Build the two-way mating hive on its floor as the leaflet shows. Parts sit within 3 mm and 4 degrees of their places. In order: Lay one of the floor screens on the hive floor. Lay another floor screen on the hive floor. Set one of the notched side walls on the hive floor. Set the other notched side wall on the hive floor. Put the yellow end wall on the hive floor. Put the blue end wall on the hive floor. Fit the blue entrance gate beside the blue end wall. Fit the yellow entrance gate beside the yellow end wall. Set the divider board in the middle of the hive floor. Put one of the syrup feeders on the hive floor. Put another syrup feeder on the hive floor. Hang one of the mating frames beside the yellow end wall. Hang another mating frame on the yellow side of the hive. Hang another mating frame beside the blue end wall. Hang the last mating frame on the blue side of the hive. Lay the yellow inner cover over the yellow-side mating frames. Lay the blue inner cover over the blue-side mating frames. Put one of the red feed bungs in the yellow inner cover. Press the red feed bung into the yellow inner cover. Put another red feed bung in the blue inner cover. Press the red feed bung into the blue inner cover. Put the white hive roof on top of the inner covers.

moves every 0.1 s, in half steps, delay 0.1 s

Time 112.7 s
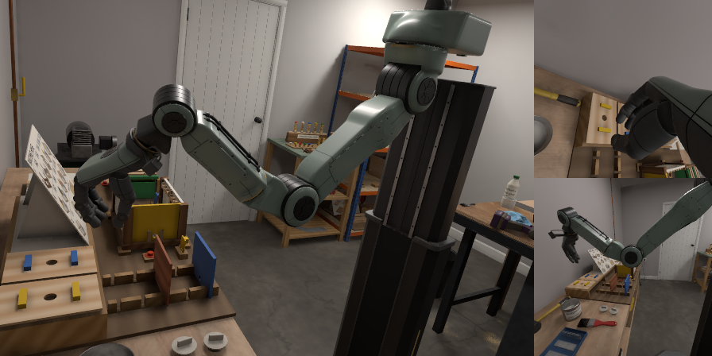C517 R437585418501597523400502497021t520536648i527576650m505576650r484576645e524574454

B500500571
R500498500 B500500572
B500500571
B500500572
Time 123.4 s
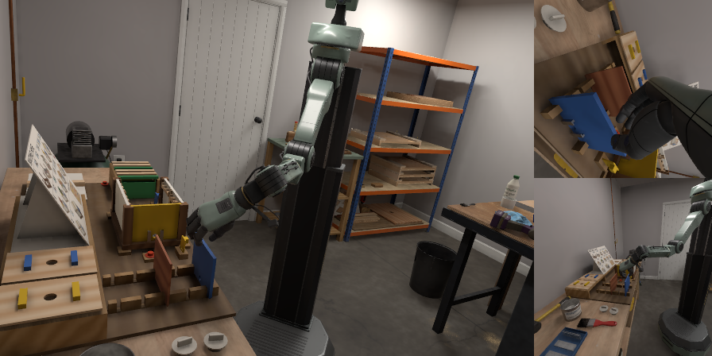C517 R475629502473583549416504446022t520536648i527577650m505577650r484577645e540577576

hold
hold
R502510499
R502520499
R500526500
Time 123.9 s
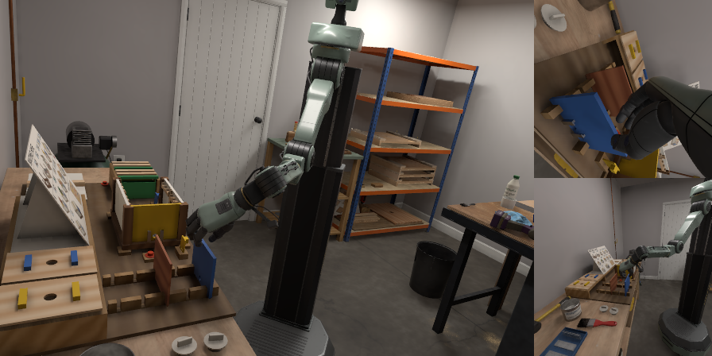C517 R475630502473583549416504446022t520536648i527577650m505577650r484577645e540577576

R501526502
R502524501
R502520499
R500512500
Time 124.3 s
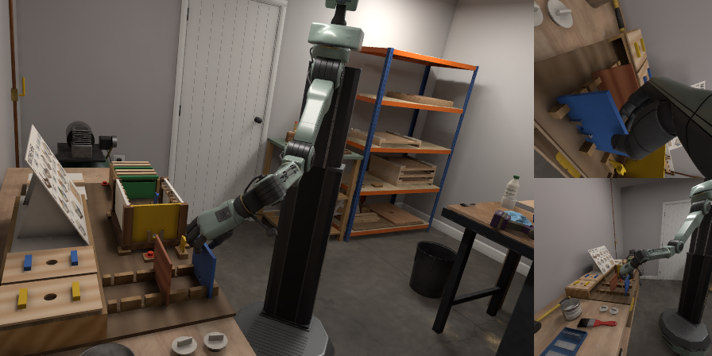C517 R475636502473583549416505446022t520536648i527577650m505577650r484577645e540577576

hold
hold
Ri500499500m500499500r500498500
Rt500504500i500495500m500495500r500495500
Rr500495500
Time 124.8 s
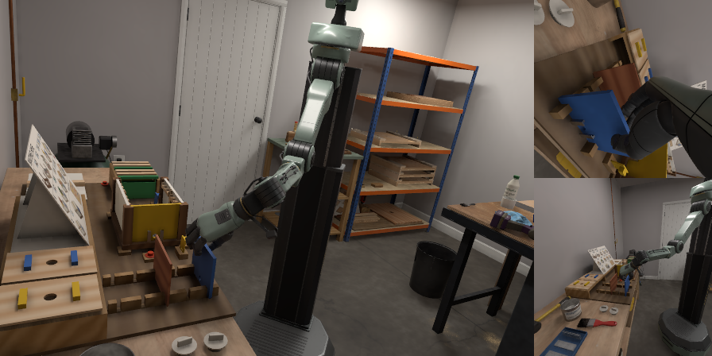C517 R475637502473583549416504446021t520536648i527576650m505576650r484576645e540577576

Ri500495500m500495500r500495500
Rt500503500i500495500m500495500r500495500
Ri500495500m500495500r500495500
Rt500503500i500495500m500495500r500495500
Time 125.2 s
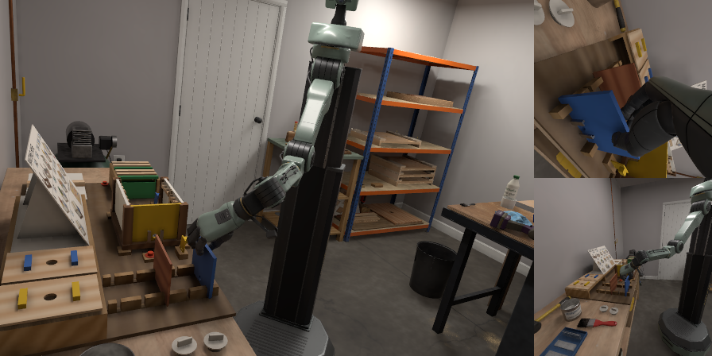C517 R475637502473583549416504446010t520541648i527569650m505569650r484569646e540577576

Rt499503500m500495500r500495500
Rt500499500i500500499m500495500r500495500
Rt500505498i500496498m501499499r500496500
Rt501513496i500492497m501499498
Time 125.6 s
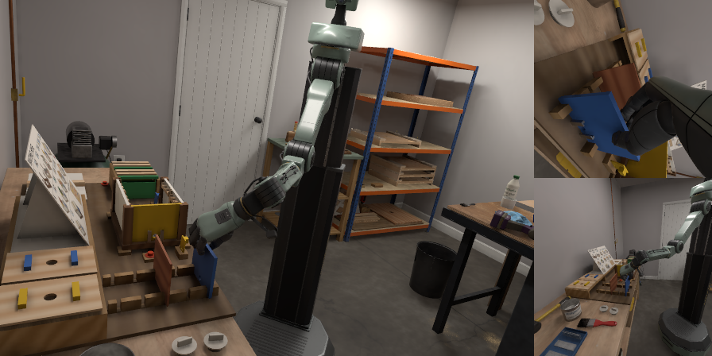C517 R475637502473583549416504446007t520540649i527567650m505564650r484563646e540577576

Rt502519494i499490497m501498498
Rt502517495i499490497m500496498
Ri499489496r500499500
Rm500495498
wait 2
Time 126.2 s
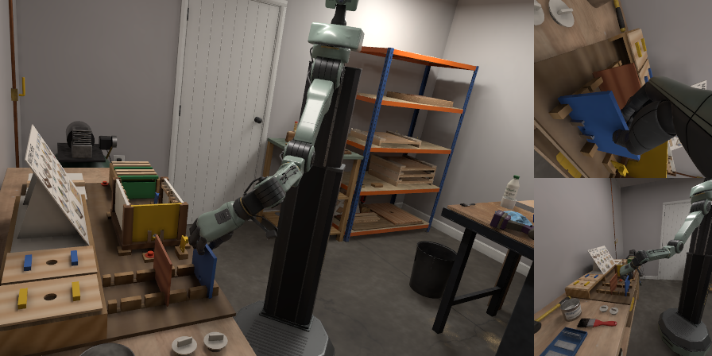C517 R475637502473583549416504446004t520543648i527567650m505565650r484561646e540577576

R500482500
R500464500
R498456501500498500500r500498499
R495454504500496500500
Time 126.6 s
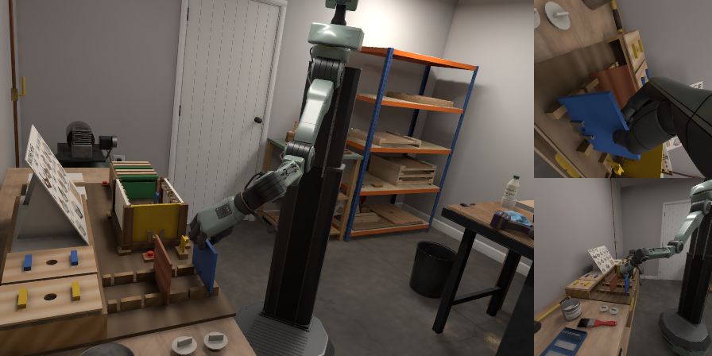C517 R475632502472583548416504445004t520543648i527567650m505565650r484561646e540578576

R485446512500490500500
R473440522500482500500
R464436535502476499500
R460434544502472499500
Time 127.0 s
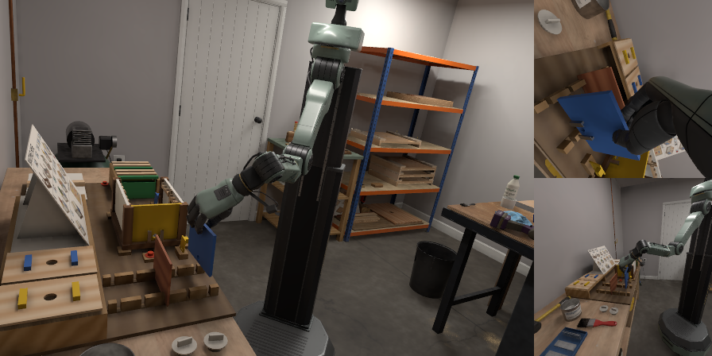C517 R471620505468583545423504437004t520543648i527567650m505565650r484560645e539581580

R455436554500470500500
R450438561500470500500
R448442568501468502500
R447446572502468501500
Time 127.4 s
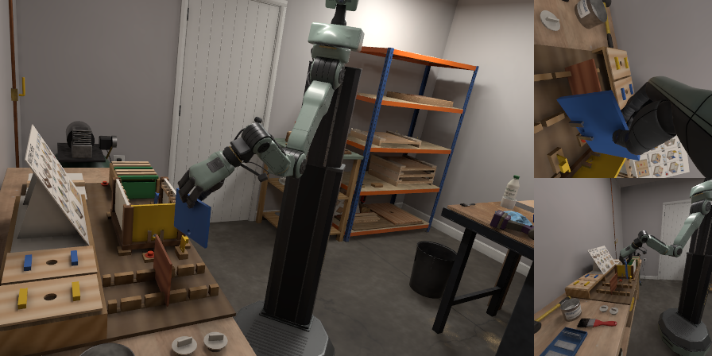C517 R460606517458583536440504420004t520543648i527567650m505565650r484560645e536588591

R448452576502468499500
R447456581500468500500
R446462583500468500500
R446464583502468499500
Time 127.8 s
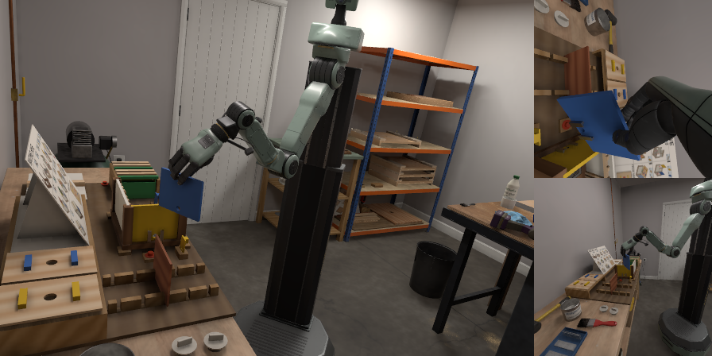C517 R448596534450583524462504408004t520543648i527567650m505565650r484560645e530593603

R446470585502468499500
R445474588502468499500
R445478588502468499500
R444480590500468500500
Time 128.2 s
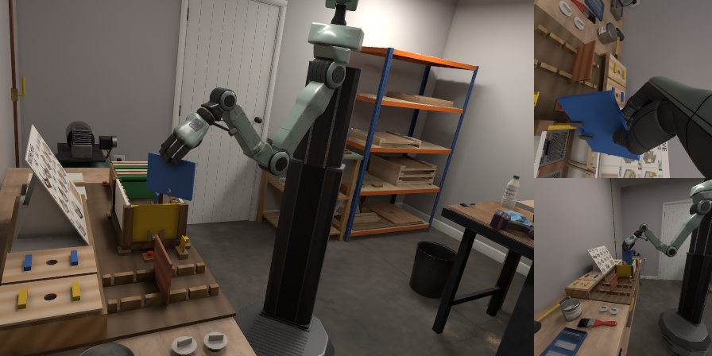C517 R435589552445583511486504401004t520543648i527567650m505565650r484560645e521594613

R444484590500468500500
R444488590500468500500
R446492589500470500500
R446496589502470499500
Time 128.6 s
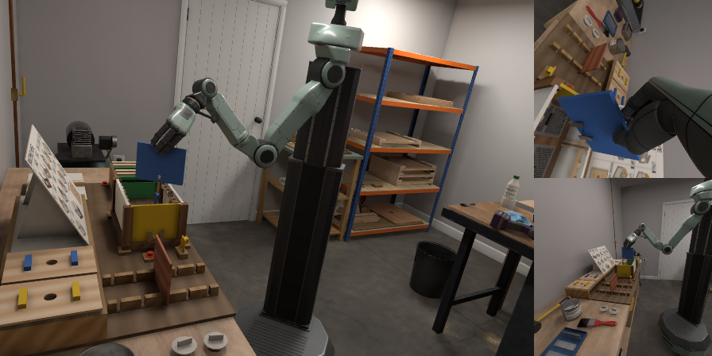C517 R423586571444583497512504401004t520543648i527567650m505565650r484560645e510591624

R444500590502468499500
R441504589500468500500
R441512589500470500500
R441518587502470499500
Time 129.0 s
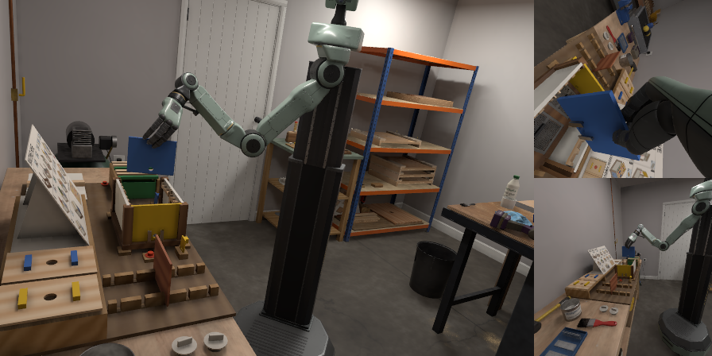C517 R410587590446583483536504407004t520543648i527567650m505565650r484560645e498585635

R448524574502472499500
R456528560502478499500
R473530536502486501500
R488528516501494502500
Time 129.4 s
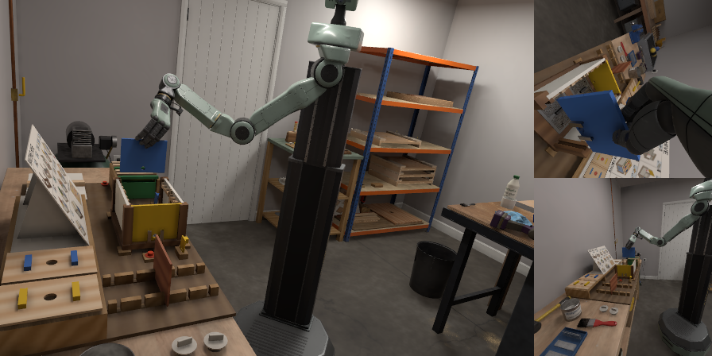C517 R399592605451583473553504415004t520543648i527567650m505565650r484560645e487575644

R497520505
hold
hold
hold
